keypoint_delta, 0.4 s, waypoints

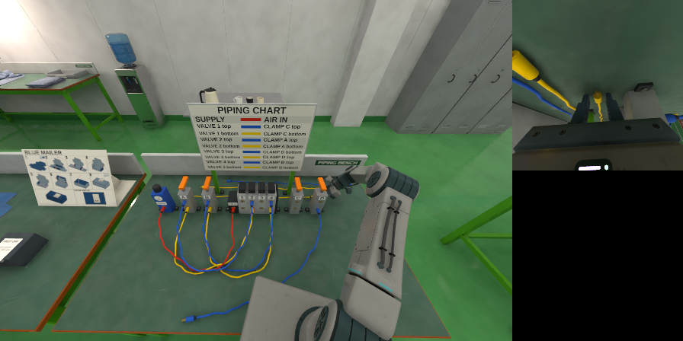R 328 746 587, -65 76 1, -1 0 -100, 29. Base. Camera 764, 0 69 73, 100 0 0

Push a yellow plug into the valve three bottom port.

R498503500500500471501500529 B500500500
